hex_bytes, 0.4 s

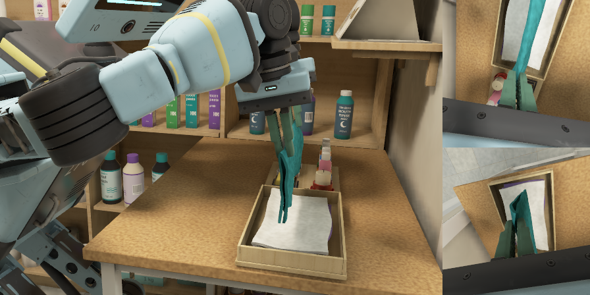R 106 196 686, 23 97 2, -95 22 22, 6. L 154 194 885, 20 97 -14, -95 22 22, 4. Base. Camera 397, 0 27 96, 100 -2 0

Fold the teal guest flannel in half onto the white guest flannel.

8215A89E89157FD7E7EF57D15B29E9938810817FC8800800800
